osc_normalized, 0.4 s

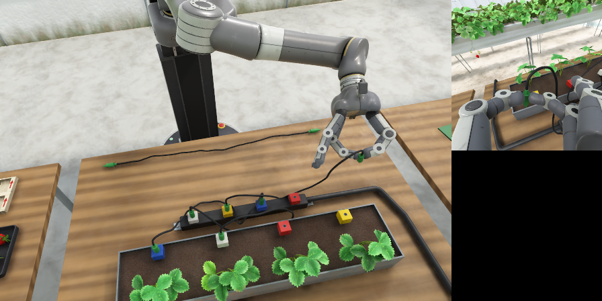R 777 270 1059, 86 -30 -41, -41 -89 -20, 5, tips 0 -16 157, 30 95 177, 0 13 160, -30 102 174. Base. Camera 1091 -137 1621, -61 15 -78, 30 95 -5

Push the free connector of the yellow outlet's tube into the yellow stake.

[0.270, -0.196, -0.117, -0.304, -0.231, 0.235, 1.00, 0.000, 0.000, 0.000, 0.000, 0.000, 0.000, 0.000, -0.008, -0.002, 0.000, -0.003, -0.002, 0.000, 0.000, 0.000]
